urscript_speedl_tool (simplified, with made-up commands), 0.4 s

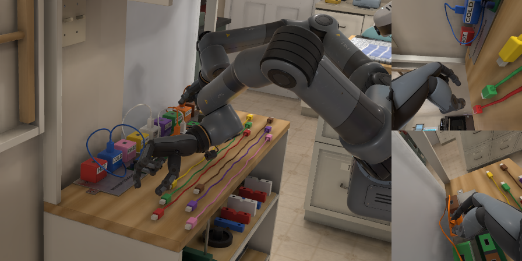R 14 536 1726, -72 63 30, 65 46 60, 0, tips 11 33 123, 24 55 124, 6 45 63, -14 43 56. L -54 548 1140, -29 64 -71, 96 24 -17, 18, tips 16 -22 123, 26 -70 124, 6 -44 75, -13 -40 66. Base. Camera 607, 3 34 94, 100 -8 0

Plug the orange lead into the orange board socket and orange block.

right: speedl(in_tool([0.004, 0.009, 0.008, 0.10, -0.07, 0.14]), a=5)
right: rq_move(255)
right: set_thumb([0.000, 0.000, 0.000])
right: set_index([0.000, 0.000, 0.000])
right: set_middle([0.000, 0.000, 0.000])
right: set_ring([0.000, 0.000, 0.000])
left: speedl(in_tool([0.000, 0.000, 0.000, 0.00, 0.00, 0.00]), a=5)
left: rq_move(206)
left: set_thumb([0.000, 0.000, 0.000])
left: set_index([0.000, 0.000, 0.000])
left: set_middle([0.000, 0.000, 0.000])
left: set_ring([0.000, 0.000, 0.000])
set_base([0.000, 0.000, 0.000])
